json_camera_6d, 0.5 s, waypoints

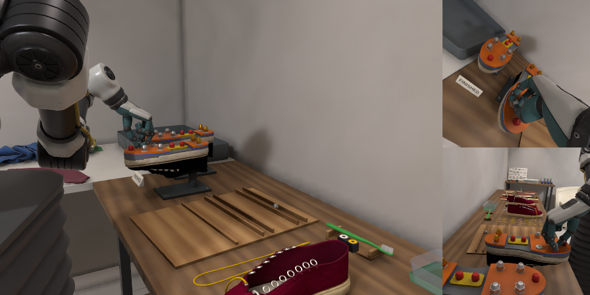R -253 -13 1120, 0 97 24, 85 -13 52, 0, tips 7 40 121, 26 54 124, 1 55 123, -10 40 60, -21 40 54. Base. Camera 418, -1 -97 -24
{"arm": {"position": [-0.253, -0.013, 1.120], "rotation": [-0.530, -0.200, 0.824, 0.848, -0.126, 0.515], "gripper": 0.000, "thumb": [0.007, 0.040, 0.121], "index": [0.026, 0.054, 0.124], "middle": [0.001, 0.055, 0.123], "ring": [-0.010, 0.040, 0.060], "little": [-0.021, 0.040, 0.054]}, "base": [0.000, 0.000, 0.000]}

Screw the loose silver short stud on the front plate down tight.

{"arm": {"position": [-0.250, -0.016, 1.120], "rotation": [0.220, -0.236, 0.946, 0.975, 0.043, -0.217], "gripper": 0.000, "thumb": [0.016, 0.049, 0.120], "index": [0.023, 0.050, 0.123], "middle": [0.006, 0.050, 0.122], "ring": [-0.010, 0.041, 0.057], "little": [-0.022, 0.042, 0.051]}, "base": [0.000, 0.000, -0.001]}
